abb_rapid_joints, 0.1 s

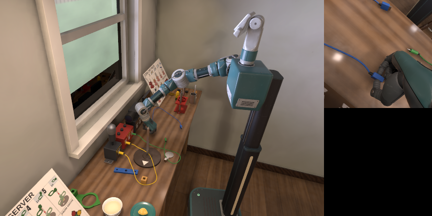R joints 66 13 -113 41 -82 76 34, 560 -159 2, 30 -17 -94, -95 0 -30, 4, tips 18 32 106, 19 58 107, 6 44 73, -10 40 65, -21 39 59. Torso joints 842. Base. Camera 409 1136 1006, 4 -85 -52, -99 -8 6
MoveAbsJ [66.4,13.1,-112.7,40.7,-81.7,75.6,33.9], vmax, fine, tool0;
g_MoveTo 4.0;
Set_thumb [17.9,31.7,105.7];
Set_index [18.8,57.6,106.9];
Set_middle [6.4,43.8,73.4];
Set_ring [-10.1,40.0,65.1];
Set_little [-21.3,38.9,58.9];
Set_torso [842.3];
Set_base [0.0,0.0,0.0];

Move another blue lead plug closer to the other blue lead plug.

g_MoveTo 0.2;
Set_thumb [18.1,34.0,104.5];
Set_index [18.5,54.6,106.0];
Set_middle [6.4,43.6,71.1];
Set_ring [-10.1,40.0,62.3];
Set_little [-20.6,38.9,56.4];
Set_base [-0.2,0.0,0.0];
